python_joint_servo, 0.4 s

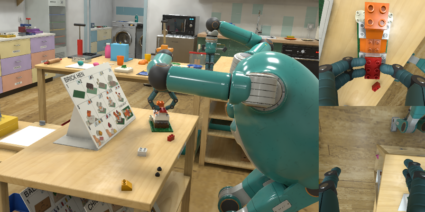R joints 129 145 -72 130 117 -108 -72, 248 -461 944, 0 1 -100, 0 100 1, 126, tips 0 -75 146, 12 74 147, -12 74 147. L joints 123 21 -71 85 -90 93 -75, 444 -134 809, 0 -3 -100, -97 -24 1, 25, tips 0 23 130, 12 -19 131, -12 -19 131. Torso joints 309. Base. Camera 286 1335 1251, 11 -95 -28, -99 -13 5
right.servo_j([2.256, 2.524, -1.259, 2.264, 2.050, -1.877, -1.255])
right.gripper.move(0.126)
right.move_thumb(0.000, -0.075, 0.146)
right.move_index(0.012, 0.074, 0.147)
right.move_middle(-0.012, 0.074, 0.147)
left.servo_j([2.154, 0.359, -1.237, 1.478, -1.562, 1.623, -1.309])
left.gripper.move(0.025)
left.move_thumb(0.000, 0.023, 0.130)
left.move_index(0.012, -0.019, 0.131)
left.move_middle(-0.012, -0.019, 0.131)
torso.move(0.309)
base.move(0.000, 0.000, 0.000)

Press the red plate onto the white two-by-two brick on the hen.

right.servo_j([2.255, 2.522, -1.262, 2.261, 2.048, -1.876, -1.257])
left.servo_j([2.138, 0.349, -1.253, 1.470, -1.578, 1.608, -1.313])
left.gripper.move(0.010)
left.move_thumb(0.000, 0.018, 0.127)
left.move_index(0.012, -0.015, 0.129)
left.move_middle(-0.012, -0.015, 0.129)
